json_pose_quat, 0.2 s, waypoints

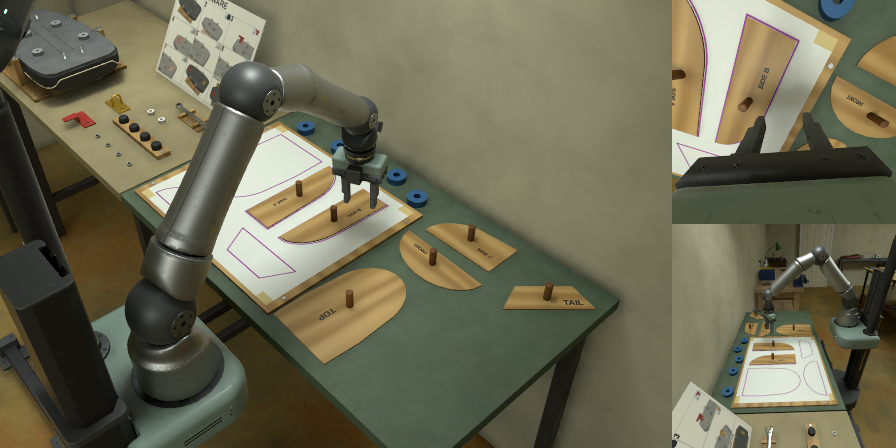R 587 119 102, 2 1 -100, 49 -87 0, 51. Base. Camera -247 -821 1119, 48 59 -65, 76 -65 -3
{"arm": {"position": [0.587, 0.119, 0.102], "rotation": [0.004, -0.968, -0.250, -0.009], "gripper": 0.051}, "base": [0.000, 0.000, 0.000]}

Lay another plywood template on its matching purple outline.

{"arm": {"position": [0.607, 0.060, 0.103], "rotation": [0.004, -0.982, -0.189, -0.027], "gripper": 0.057}}
